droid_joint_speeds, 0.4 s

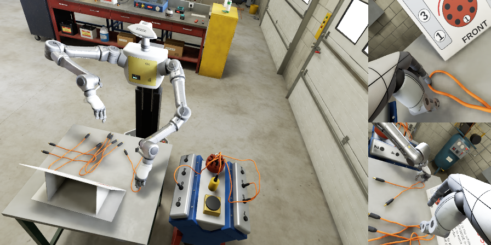R joints 92 68 -87 122 75 -41 31, 626 -111 283, 9 1 -100, 61 79 6, 22, tips 14 24 134, 16 78 136, 7 47 80, -11 43 71. L joints 59 33 -62 63 45 -50 41, 842 198 27, 0 0 -100, -99 14 0, 22, tips 14 -24 134, 16 -78 136, 7 -47 80, -11 -43 71. Torso joints 774. Base. Camera 1546 396 1200, -75 -1 -66, -14 98 14

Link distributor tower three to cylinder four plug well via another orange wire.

[0.00, 0.00, 0.00, 0.00, 0.00, 0.00, 0.00, 0.78, 0.000, 0.000, 0.000, 0.000, 0.000, 0.000, 0.000, 0.000, 0.000, 0.000, 0.000, 0.000, 0.07, 0.00, 0.02, -0.03, 0.07, -0.05, -0.06, 0.79, 0.000, 0.000, 0.000, 0.000, 0.000, 0.000, 0.000, 0.000, 0.000, 0.000, 0.000, 0.000, 0.000, 0.000, 0.000, 0.000]
